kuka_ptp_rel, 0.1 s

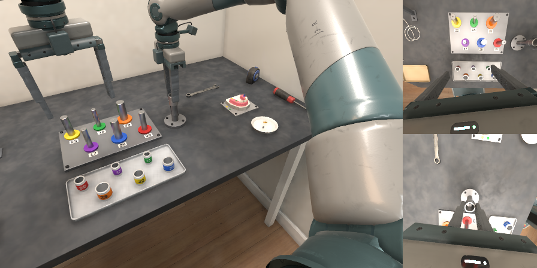R joints -54 143 37 77 126 -71 -59, 692 -397 113, 0 0 -100, -98 18 0, 31. L joints 111 -5 -92 59 109 -98 65, 642 -120 222, 0 0 -100, 0 -100 0, 128. Torso joints 563. Camera 122 -56 497, 59 -48 -64, -63 -78 0

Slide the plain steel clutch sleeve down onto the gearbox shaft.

R: PTP_REL {A1 0.05, A2 0.16, A3 -0.42, A4 0.06, A5 0.13, A6 0.44, A7 2.42}
R: GRIP(20.0)
